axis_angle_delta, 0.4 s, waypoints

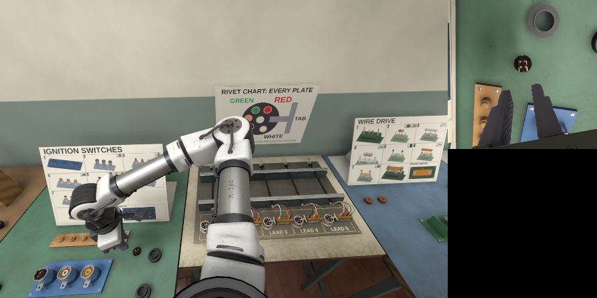R 501 294 88, 0 1 -100, -92 -39 -1, 23. Base. Camera 254 -4 677, 75 -4 -66, -5 -100 0

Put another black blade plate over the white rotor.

position: 0.2 -0.9 0.0; rotation: -0.20 -0.02 -0.98 2.9
base: 0.0 0.0 0.0
